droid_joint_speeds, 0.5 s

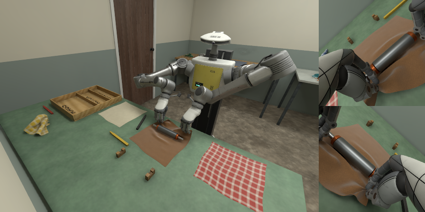R joints 58 48 -45 115 -132 91 -121, 575 -107 855, -4 0 -100, 99 11 -4, 0, tips 19 49 132, 24 62 135, 6 62 135, -11 57 132. L joints 110 50 -121 128 46 -52 111, 585 72 869, -5 1 -100, -99 16 6, 0, tips 18 -48 133, 25 -61 135, 5 -56 134, -11 -54 132. Torso joints 605. Base. Camera 1235 318 1410, -72 -49 -50, -58 82 3

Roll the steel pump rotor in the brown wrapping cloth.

[0.05, 0.00, 0.02, -0.05, 0.07, 0.02, -0.03, 1.00, 0.000, 0.000, 0.000, 0.000, 0.000, 0.000, 0.000, 0.000, 0.000, 0.000, 0.000, 0.000, 0.00, 0.00, 0.00, 0.00, 0.00, 0.00, 0.00, 1.00, 0.000, 0.000, 0.000, 0.000, 0.000, 0.000, 0.000, 0.000, 0.000, 0.000, 0.000, 0.000, 0.000, 0.000, 0.000, 0.000]
